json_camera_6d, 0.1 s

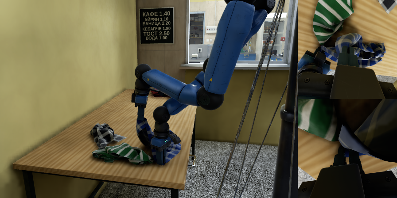R 56 283 1100, 0 96 27, 57 -22 79, 13. L -39 86 1143, -7 91 41, 10 -41 91, 3. Base. Camera 1359, -2 -97 -25
{"right": {"position": [0.056, 0.283, 1.100], "rotation": [-0.821, -0.152, 0.551, 0.571, -0.222, 0.790], "gripper": 0.013}, "left": {"position": [-0.039, 0.086, 1.143], "rotation": [-0.993, -0.100, 0.062, 0.097, -0.406, 0.909], "gripper": 0.003}, "base": [0.000, 0.000, 0.000]}

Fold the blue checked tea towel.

{"right": {"position": [0.058, 0.286, 1.102], "rotation": [-0.821, -0.152, 0.551, 0.571, -0.222, 0.790], "gripper": 0.010}, "left": {"position": [-0.039, 0.086, 1.143], "rotation": [-0.993, -0.100, 0.063, 0.098, -0.407, 0.908], "gripper": 0.000}, "base": [0.000, 0.000, 0.000]}
